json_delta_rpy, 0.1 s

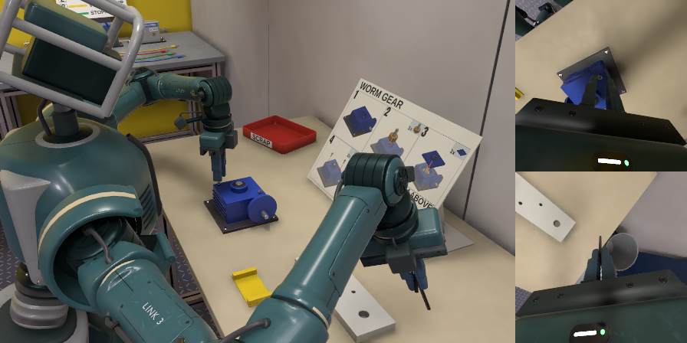R 453 -388 184, 44 0 -90, 74 -57 36, 4. L 348 200 95, 0 0 -100, 62 78 0, 17. Base. Camera 29 -831 666, 33 82 -47, 92 -38 -2

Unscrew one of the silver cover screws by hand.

{"right": {"grip": 0.00}, "left": {"position": {"x": -1.3, "y": 0.1, "z": -4.1}}}
